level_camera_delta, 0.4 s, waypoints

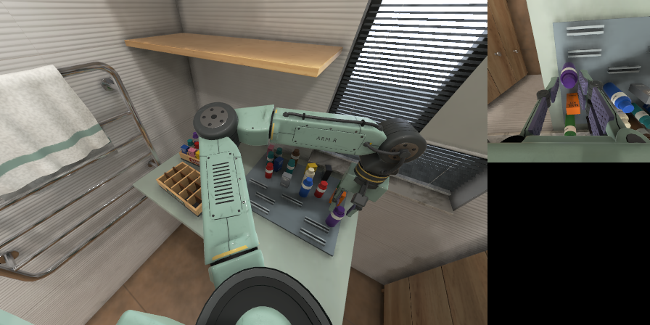R 299 437 262, 0 100 0, -81 0 59, 34. Base. Camera 546, 0 69 72, 100 0 0

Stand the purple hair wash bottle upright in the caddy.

R500504500500500500479 B500500500
